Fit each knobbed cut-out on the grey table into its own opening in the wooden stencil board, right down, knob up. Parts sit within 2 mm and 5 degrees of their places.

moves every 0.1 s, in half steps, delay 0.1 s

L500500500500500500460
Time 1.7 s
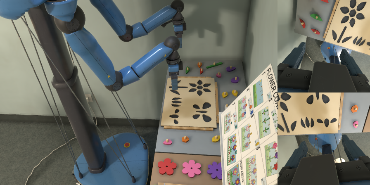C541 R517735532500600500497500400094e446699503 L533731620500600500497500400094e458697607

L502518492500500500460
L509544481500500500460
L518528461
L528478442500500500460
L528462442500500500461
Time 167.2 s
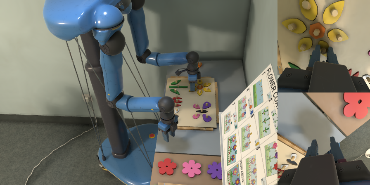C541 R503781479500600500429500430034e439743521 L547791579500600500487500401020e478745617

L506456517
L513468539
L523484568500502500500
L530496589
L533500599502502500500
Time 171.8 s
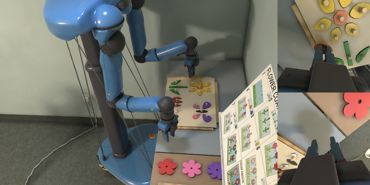C541 R503781479500600500429500430034e439743521 L548781600501600501431501428010e473745619

L448500392498540502500
L450500392498542500500
L450500392498542500500
L450500392498540502500
L450500392498540502500
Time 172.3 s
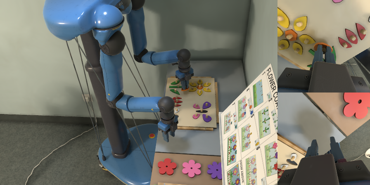C541 R503781479500600500429500430034e439743521 L534781570501600501408501460010e474745619

L450500392498540500500
L448500392498542500500
L448500392498542502500
L452502395498538502500
L463506418498530500500
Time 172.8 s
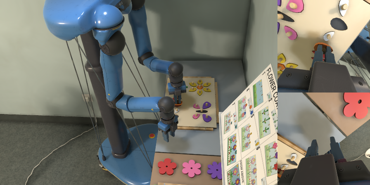C541 R503781479500600500429500430034e439743521 L519781541500600501400500498010e482744608

L475514445498520500500
L486524472498510500500
L497530492500504500500
L500520500
hold
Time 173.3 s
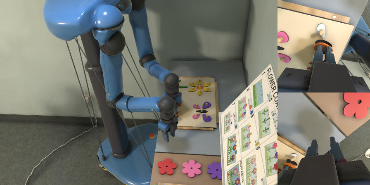C541 R503781479500600500429500430034e439743521 L513786528500600500401500515010e483743600

L500500500
hold
L500502500
L500506500
L500512498
L500512498
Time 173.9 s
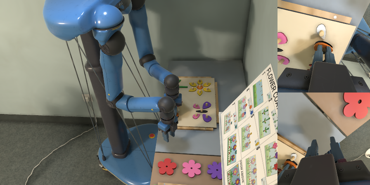C541 R503781479500600500429500430034e439743521 L513788528500600500401500515010e483743600

L500508498
L500508500
L500510500
L500508500
hold
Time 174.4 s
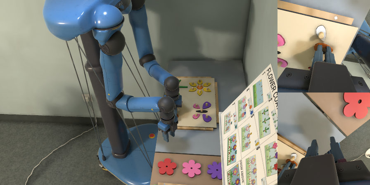C541 R503781479500600500429500430034e439743521 L513791528500600500401500515010e483743600

hold
L500502500498500500510
hold
hold
hold
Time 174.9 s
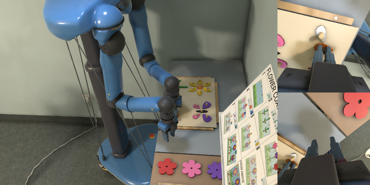C541 R503780479500600500429500430034e439743521 L513791528500600499401500515010e483743601

hold
hold
hold
hold
L500476500
L501456504500500500514
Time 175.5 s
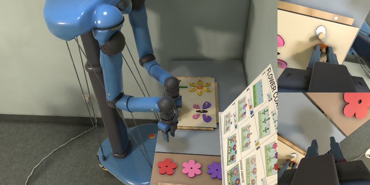C541 R503781479500600500429500430034e439743521 L513791528500600500401500515020e483743601

L501456520
L502468544
L506484578
L507496604
L507500616
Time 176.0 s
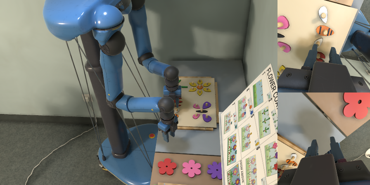C541 R503781479500600500429500430034e439743521 L514782540500600499401500515034e481744608

L507500616
L507496614
L507492614
L507490616
L509490616
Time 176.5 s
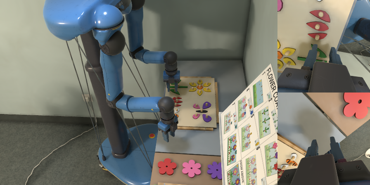C541 R503781479500600500429500430034e439743521 L516780573500600499401500515034e466743629

L509490616
L507490616
L506490610
L508490606
L507492586
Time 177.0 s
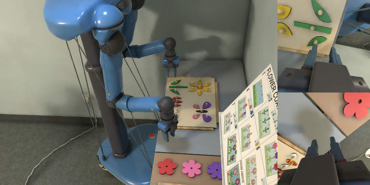C541 R503780479500600500429500430034e439743521 L518777604500600498401500515034e446739629

L504496562
L505498536504500499500
hold
hold
hold
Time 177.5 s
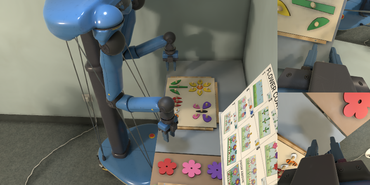C541 R503781479500600500429500430034e439743521 L519777615500600500401500515034e442738620

hold
hold
hold
hold
hold
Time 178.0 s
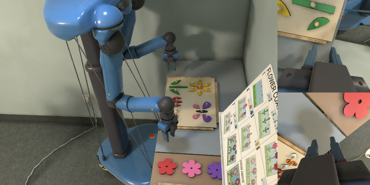C541 R503781479500600500429500430034e439743521 L519777615500600500401500515034e442738620

hold
hold
hold
hold
hold
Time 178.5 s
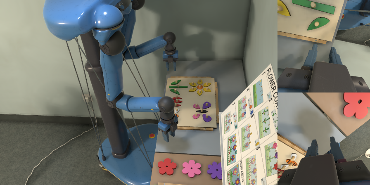C541 R503781479500600500429500430034e439743521 L519777615500600500401500515034e442738620

done
